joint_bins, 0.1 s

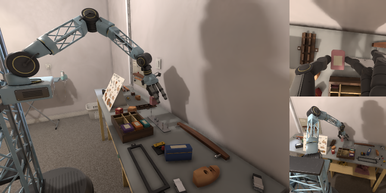R joints -17 54 -48 98 67 42 29, 810 -189 156, 28 -2 -96, -5 -100 0, 39, tips 0 -32 176, 30 106 171, 0 30 178, -30 107 170. Torso joints 596. Camera 251 -1014 463, 48 83 -30, 86 -51 -2

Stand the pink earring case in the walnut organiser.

126 121 127 142 128 126 120 40 128 128 128 128 126 129 128 128 128 128 127 128 126
